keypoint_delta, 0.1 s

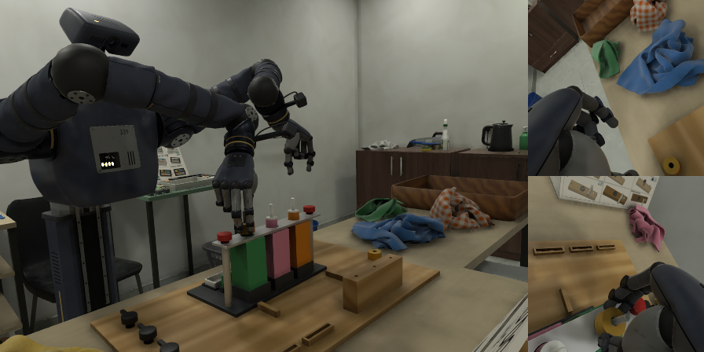R -43 192 711, 0 100 -1, -11 -1 -99, 24, tips 15 27 124, 25 65 126, 6 66 125, -10 43 56, -22 42 51. L 88 127 991, 0 100 0, -73 0 -68, 36, tips 15 -12 124, 15 -82 126, 6 -43 74, -10 -40 66, -21 -39 60. Base. Camera 1153, -1 14 99, 100 5 0

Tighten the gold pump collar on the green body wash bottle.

R499499500498500486502500514t501507498i499496499m500496499r500500500l501499500 L500500501503500502496500496t500500500i500500500m500500500r500500500l500500500 B500500500
